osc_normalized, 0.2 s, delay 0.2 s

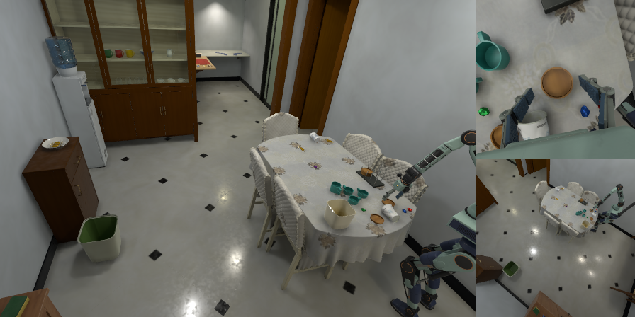R 457 136 830, 21 -4 -98, -23 -97 -1, 108. Base. Camera -237 1845 2031, 73 -41 -55, -45 -89 6

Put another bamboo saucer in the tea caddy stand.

[0.003, -0.005, -0.107, 0.000, 0.000, 0.000, -0.56, 0.000, 0.000, 0.000]
